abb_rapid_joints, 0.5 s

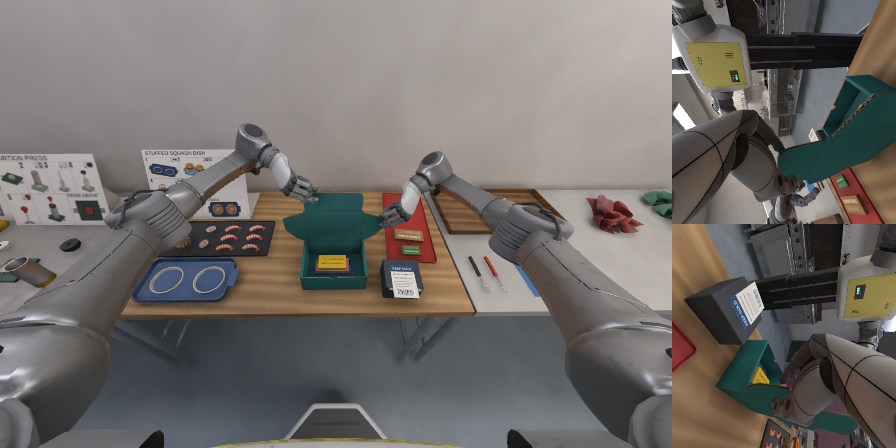R joints 61 36 -60 36 -55 101 4, 672 -158 1088, 14 70 -70, -98 20 0, 11, tips 15 30 133, 17 69 134, 7 47 79, -11 43 70. L joints 65 34 -54 45 -49 98 13, 677 66 1197, 15 -81 -57, 98 18 0, 17, tips 15 -27 134, 17 -74 135, 7 -47 80, -11 -44 71. Torso joints 924. Base. Head 0 46. Camera 140 -1 1623, 69 0 -72, 0 -100 0
T_ROB_R: MoveAbsJ [60.7,35.8,-59.9,36.4,-55.0,101.4,3.6], vmax, fine, tool0;
T_ROB_R: g_MoveTo 11.4;
T_ROB_R: Set_thumb [15.3,30.3,133.0];
T_ROB_R: Set_index [17.3,68.8,134.4];
T_ROB_R: Set_middle [6.7,47.1,78.8];
T_ROB_R: Set_ring [-10.7,43.3,70.2];
T_ROB_L: MoveAbsJ [64.7,33.6,-53.7,45.4,-49.1,98.4,12.7], vmax, fine, tool0;
T_ROB_L: g_MoveTo 17.2;
T_ROB_L: Set_thumb [14.7,-27.3,134.3];
T_ROB_L: Set_index [16.6,-74.3,135.3];
T_ROB_L: Set_middle [6.9,-47.0,80.3];
T_ROB_L: Set_ring [-10.6,-43.6,71.5];
Set_torso [923.9];
Set_base [0.0,0.0,0.0];
Set_head [-0.1,45.8];

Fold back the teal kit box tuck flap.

T_ROB_R: MoveAbsJ [60.7,35.6,-60.0,36.3,-55.0,101.3,3.5], vmax, fine, tool0;
T_ROB_R: g_MoveTo 17.3;
T_ROB_R: Set_thumb [14.8,26.7,134.0];
T_ROB_R: Set_index [16.6,74.1,135.4];
T_ROB_R: Set_middle [6.7,47.1,79.9];
T_ROB_R: Set_ring [-10.7,43.3,71.4];
T_ROB_L: MoveAbsJ [64.6,33.5,-53.7,45.7,-49.2,98.0,12.9], vmax, fine, tool0;
T_ROB_L: Set_thumb [14.4,-27.2,134.3];
T_ROB_L: Set_index [16.3,-74.6,135.3];
T_ROB_L: Set_middle [6.6,-47.0,80.8];
Set_head [-0.2,45.7];
